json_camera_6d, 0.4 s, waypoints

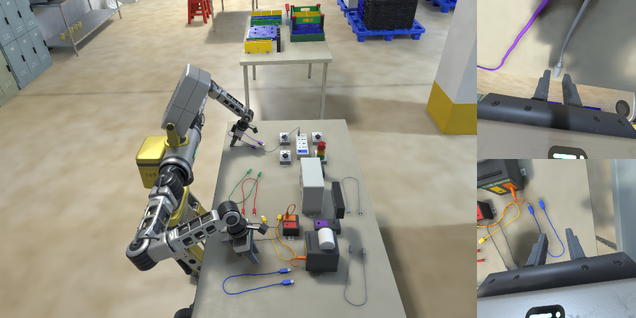R 54 320 1182, 39 75 53, -7 60 -79, 34. L -34 -94 2084, -41 68 60, -16 60 -79, 23. Base. Camera 1208, -7 -80 -60
{"right": {"position": [0.054, 0.320, 1.182], "rotation": [0.916, -0.275, -0.292, -0.073, 0.602, -0.795], "gripper": 0.034}, "left": {"position": [-0.034, -0.094, 2.084], "rotation": [0.899, 0.418, 0.134, -0.161, 0.598, -0.785], "gripper": 0.023}, "base": [0.000, 0.000, 0.000]}

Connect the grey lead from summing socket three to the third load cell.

{"right": {"position": [0.054, 0.320, 1.182], "rotation": [0.916, -0.275, -0.292, -0.073, 0.602, -0.795], "gripper": 0.034}, "left": {"position": [-0.034, -0.082, 2.093], "rotation": [0.900, 0.416, 0.133, -0.162, 0.599, -0.784], "gripper": 0.023}, "base": [0.000, 0.000, 0.000]}
